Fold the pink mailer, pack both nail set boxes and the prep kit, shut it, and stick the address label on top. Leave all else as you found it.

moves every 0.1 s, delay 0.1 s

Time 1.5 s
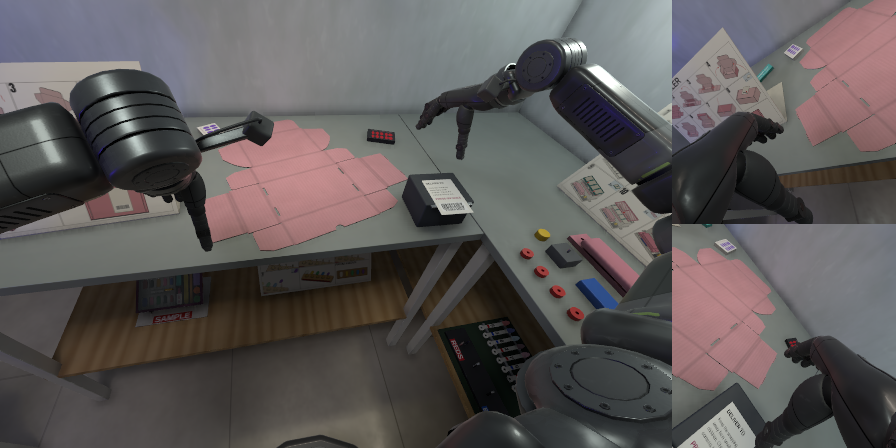C547 R564572389497600509445491583096t515488623i521606624m504606625r487607622l472604602e615546298 L453577325500600500551500414096t515512623i521394624m504394625r487393622l472396602e400539259 E468539

R490507519494502504500e474528526
R488509514493502505500e473526524
R487511510493501505500e474522521
R488510506493500503500e477517516
R490508503494499502500e482512511
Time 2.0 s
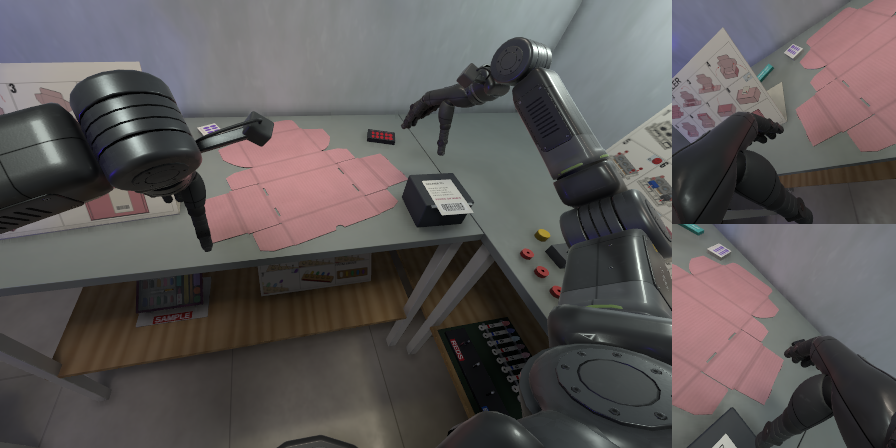C547 R558578398488599496448497585096t515488623i521606624m504606625r487607622l472604602e602561312 L453577325500600500551500414096t515512623i521394624m504394625r487393622l472396602e400539259 E468539

R492506501496500502500e487508508
R495502500498500501500e492505505
hold
hold
hold
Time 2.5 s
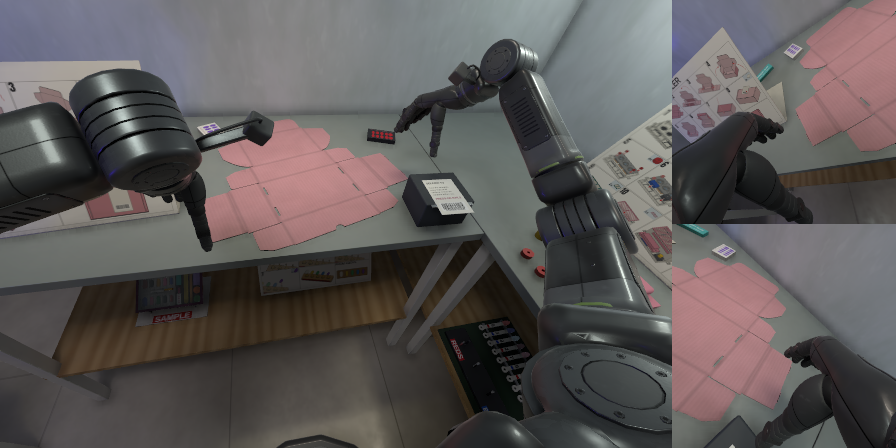C547 R555580399486599491447500585096t515488623i521606624m504606625r487607622l472604602e596564316 L453577325500600500551500414096t515512623i521394624m504394625r487393622l472396602e400539259 E468539

hold
hold
hold
R500498498
R500498497
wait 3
R499498499 B503501502
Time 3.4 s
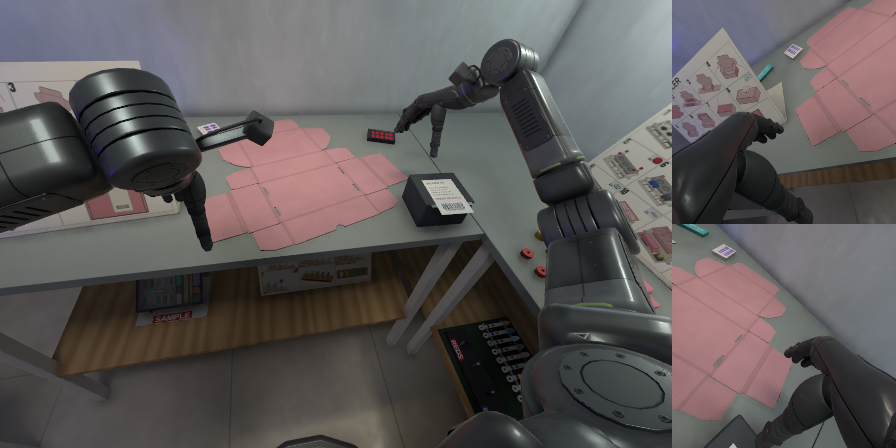C547 R555580398486599491447500585096t515488623i521606624m504606625r487607622l472604602e596564316 L453576325500600500551500414096t515512623i521394624m504394625r487393622l472396602e400539259 E468539

B511503510
B523506520
L496501501 B534510530
B543513537
B550515544
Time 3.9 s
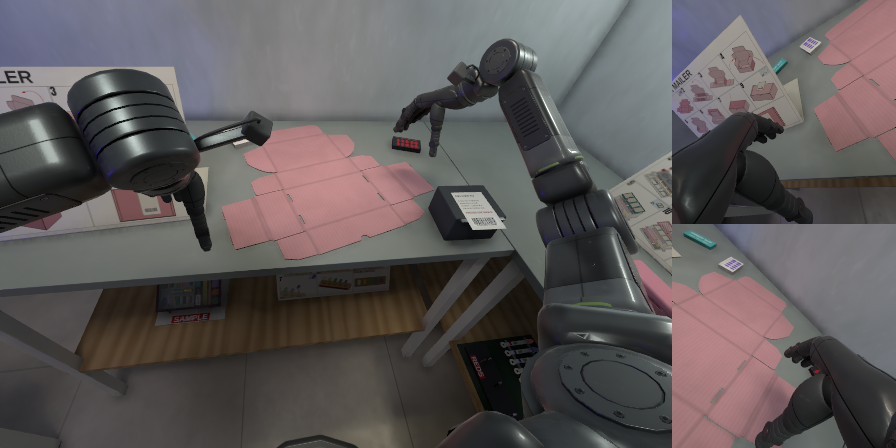C547 R555580399485598491447500585096t515488623i521606624m504606625r487607622l472604602e598565313 L452576325500600500551500414096t515512623i521394624m504394625r487393622l472396602e402539259 E468539

R499498499500500500500 B554516547
B554517548
B553517547
B549515543
B541512536
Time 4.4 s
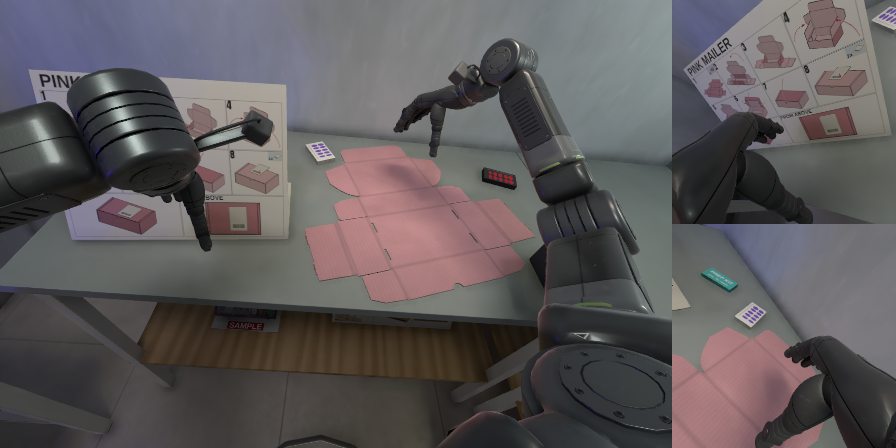C547 R555580398485598491447500585096t515488623i521606624m504606625r487607622l472604602e600564312 L453577325500600500551500414096t515512623i521394624m504394625r487393622l472396602e403539258 E468539

B531509528
B521506518
B509502508
hold
hold
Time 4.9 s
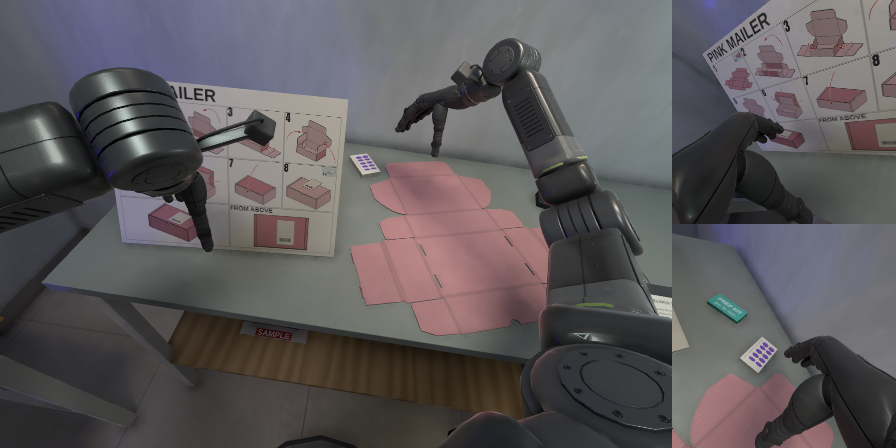C547 R556580398486599491447500585096t515488623i521606624m504606625r487607622l472604602e598564314 L454576324500600500551500414096t515512623i521394624m504394625r487393622l472396602e402539258 E468539

hold
hold
hold
hold
hold
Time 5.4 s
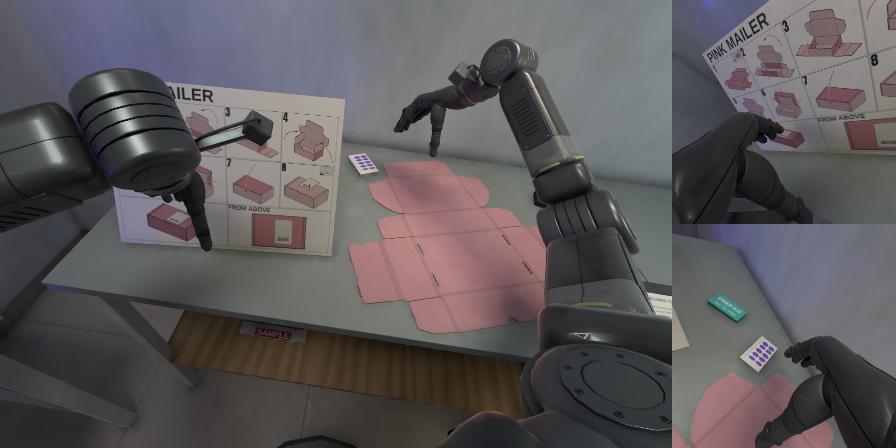C547 R555580398485598491447500585096t515488623i521606624m504606625r487607622l472604602e596564316 L453577325500600500551500414096t515512623i521394624m504394625r487393622l472396602e401539259 E468539

hold
hold
hold
R480508509500499501500t500505501i500495501m500495500r500495500l500497502
R461517519499499502500t500510501i500490501m500489500r500489500l500492504
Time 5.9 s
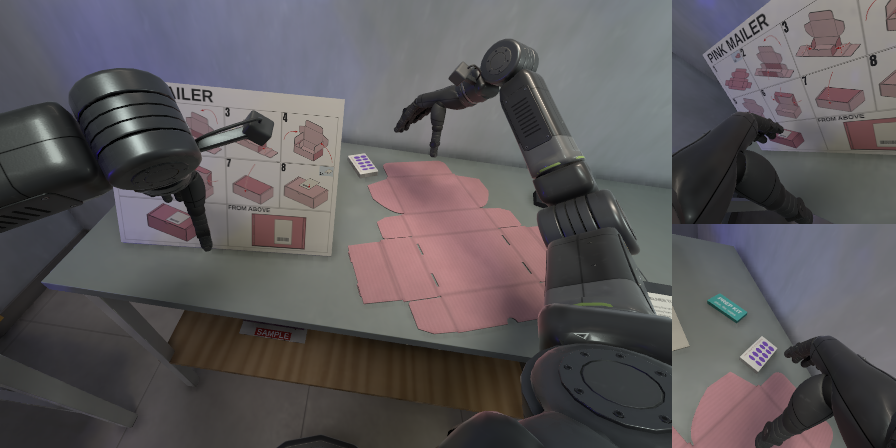C547 R555580399485598491447500585096t515488623i521605624m504606625r487607622l472604602e596564316 L453576325500600500551500414096t515512623i521394624m504394625r487393622l472396602e400539259 E468539

R451522523498499502500t500511501i500488501m500488500r500488500l500491504
R452521523499499502500t500511500i500489500m500488500r500489500l501492504
R452521522500498502500t500512501i500495501m500498500r500495500
R452519520500499502500t500501500i500499500m500499500r500499500l500496502
R450517516t500506500i500498500m500498500r500498500l500498501
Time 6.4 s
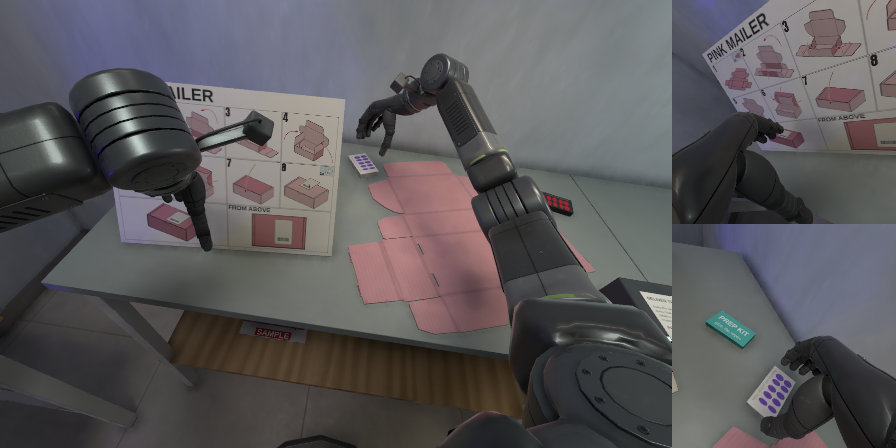C547 R530592412481597487445500583071t515505625i521591626m504592625r488592622l473593608e575568326 L453577325500600500551500414096t515512623i521394624m504394625r487393622l472396602e401539259 E468539

R447514512501500502500t501519499i500490500m500493500
R445510506502500502500t500499500i500499500m500497500
R444507502503501502500t500494500
R444505499503502502500
R448504497503502501500m500501500
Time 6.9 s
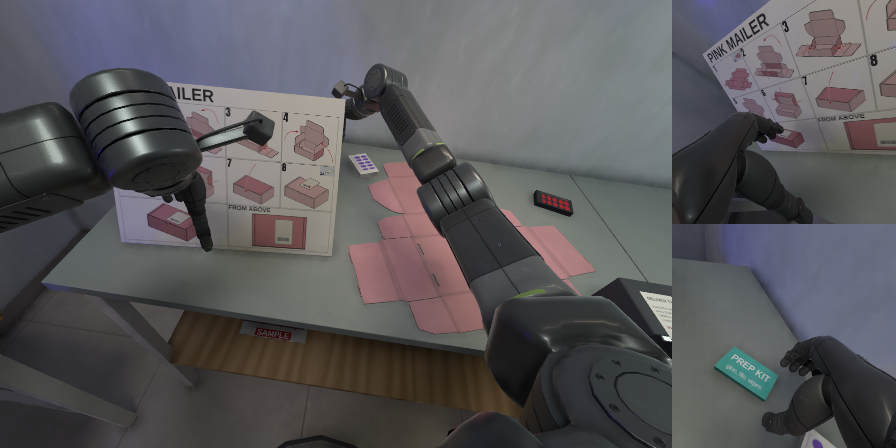C547 R501599417478597489445497584067t515507625i521588626m504589625r488590622l472592608e554568331 L453576325500600500551500414096t515512623i521394624m504394625r487393622l472396602e401539259 E468539

R467501497502501501500
R489499498
hold
R501498498
hold
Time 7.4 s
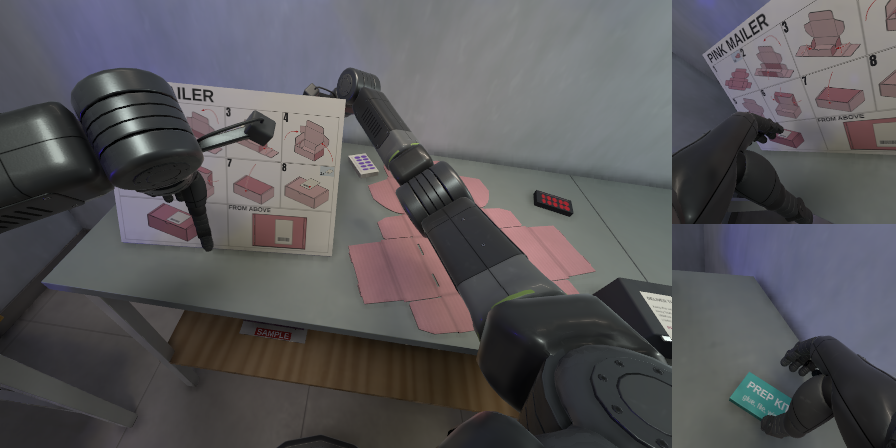C547 R489600417477597491446495584069t515505625i521589626m504589625r488590622l472592608e545568331 L454576325500600500551500414096t515512623i521394624m504394625r487393622l472396602e401539259 E468539

R500500498
R502509497500503500500
R504517497500505500500
R504519497500504500500
R502514498500503500500
